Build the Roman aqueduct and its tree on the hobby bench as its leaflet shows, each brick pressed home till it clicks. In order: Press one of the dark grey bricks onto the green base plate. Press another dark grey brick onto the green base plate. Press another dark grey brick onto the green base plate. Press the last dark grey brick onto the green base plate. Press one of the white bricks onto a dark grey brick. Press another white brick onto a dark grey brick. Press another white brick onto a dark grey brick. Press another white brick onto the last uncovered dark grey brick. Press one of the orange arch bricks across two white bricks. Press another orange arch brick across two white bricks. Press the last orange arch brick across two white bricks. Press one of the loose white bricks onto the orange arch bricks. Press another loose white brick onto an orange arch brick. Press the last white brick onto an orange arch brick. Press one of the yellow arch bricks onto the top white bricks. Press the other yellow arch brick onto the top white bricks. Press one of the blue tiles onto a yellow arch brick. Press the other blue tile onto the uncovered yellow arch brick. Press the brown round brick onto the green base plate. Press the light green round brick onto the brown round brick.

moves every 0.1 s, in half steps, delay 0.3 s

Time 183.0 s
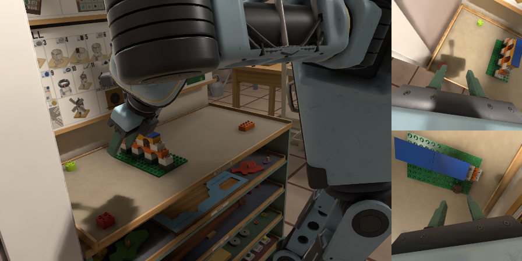C524 R454601507500600500402500518047e525553536 L455583413450582527548500588047e494512327

B498493460
L501500503 B497491447
B496490438
B496489433
B496489435
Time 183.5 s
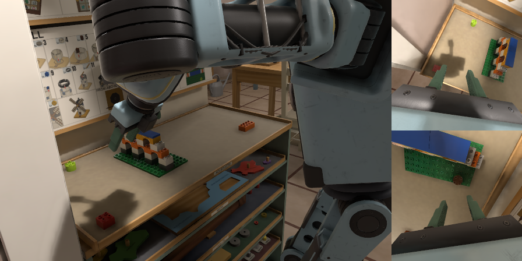C524 R459601517500600500403500525047e533553541 L454583423452582531554500584047e488512334

B496490440
B497492451
B498494465
B499497481
hold
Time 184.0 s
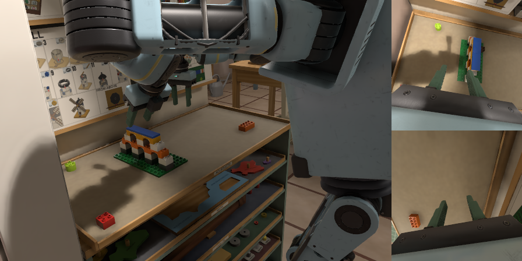C524 R486601549500600500412500547047e563553555 L459583459461582541572500569047e469512364

hold
hold
hold
hold
hold
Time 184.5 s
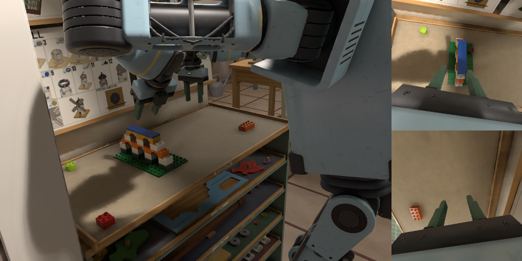C524 R495601556500600500415500553047e572553557 L461583468464582544577500564047e466512373

hold
L475514502
L448528503
L425538501
L411546503
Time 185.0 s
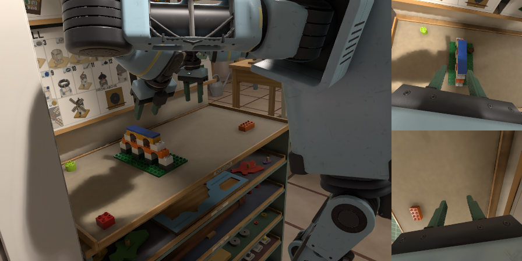C524 R495601556500600500415500553047e572553557 L461583468464582544577500564047e466512373

L406548503e494512517
L404550502e493510525
L403548504e492514532
L403548504e493528534
L405548505e494536537
